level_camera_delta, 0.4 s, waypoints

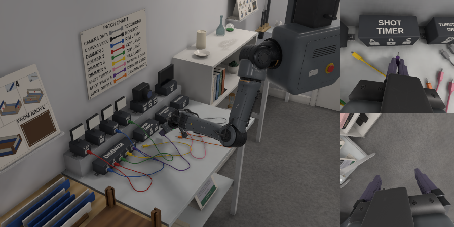R 807 950 2075, 0 100 0, 88 0 47, 94. L -43 1085 1623, -45 77 45, 71 0 70, 10. Base. Camera 1126, 0 51 86, 100 0 0

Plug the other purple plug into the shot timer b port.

R500500500 L488501501500475501490 B500500500
